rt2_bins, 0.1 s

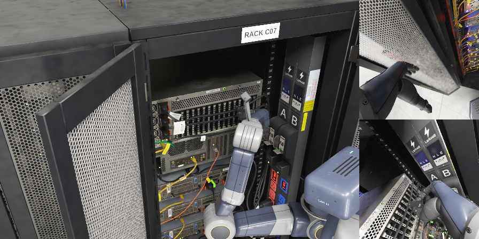R 363 -354 1698, 67 -67 -32, -71 -71 -1, 7, tips 15 31 124, 16 61 125, 7 45 63, -10 42 56, -22 42 51. L 324 214 1428, 0 0 -100, -100 0 0, 96, tips 15 12 123, 21 -106 124, 4 -106 125, -13 -107 122, -28 -104 102. Camera 150 645 2252, 35 -79 -50, -92 -39 -3

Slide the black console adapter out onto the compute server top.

0 127 129 128 128 128 128 255 128 128 128 128 128 128 128 128 128 128 128 128 128 128 128 129 127 128 128 128 128 0 128 128 128 128 128 128 128 128 128 128 128 128 128 128 128
